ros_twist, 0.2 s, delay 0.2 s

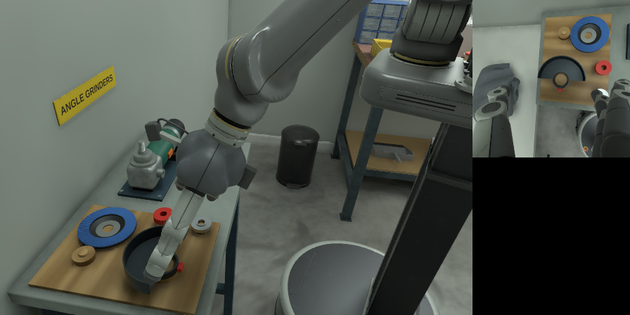R 312 652 132, 29 30 -91, 36 -91 -18, 152, tips 0 -93 176, 30 118 163, 0 90 178, -30 124 157. Camera 53 947 512, 40 -74 -53, -87 -50 4

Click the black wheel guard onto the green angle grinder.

twist: {linear: {x: 0.053, y: -0.001, z: 0.015}, angular: {x: -0.22, y: -0.21, z: -0.04}}
gripper: {position: 0.152}
thumb: {thumb_x: 0.000, thumb_y: 0.000, thumb_z: 0.000}
index: {index_x: 0.000, index_y: -0.005, index_z: 0.004}
middle: {middle_x: 0.000, middle_y: 0.000, middle_z: 0.000}
ring: {ring_x: 0.000, ring_y: 0.000, ring_z: 0.000}
